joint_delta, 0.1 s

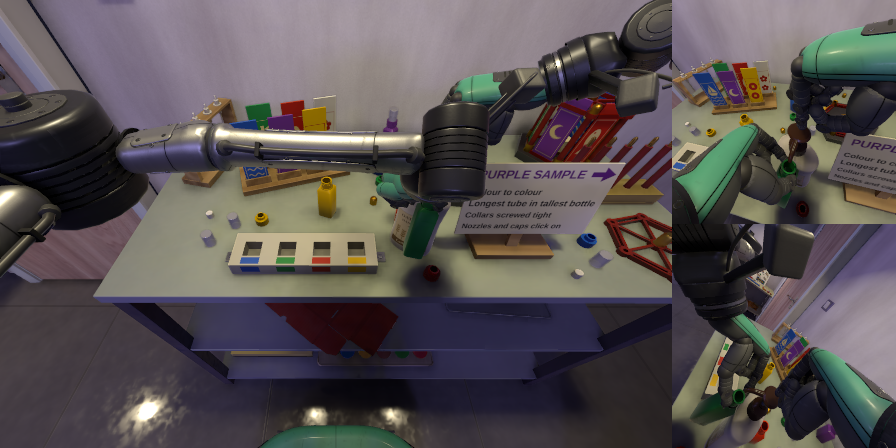R joints 94 69 -78 104 124 -55 -41, 506 -166 1039, 10 27 -96, 34 89 29, 0, tips 21 44 80, 17 47 124, 6 43 74, -10 40 66, -22 39 60. L joints 96 9 -88 106 48 -91 139, 460 -148 978, 17 -50 -85, -85 -50 13, 8, tips 16 -30 124, 16 -62 126, 7 -45 63, -10 -43 56, -22 -42 51. Torso joints 229. Base. Head 0 40. Camera 146 0 1277, 66 0 -75, 0 -100 0

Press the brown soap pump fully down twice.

R491503498503499507494500t500500500i500501501m500500500r500500500l500500500 L500500500500500500500492t502482494i503518494m500501501r500500500l500500500
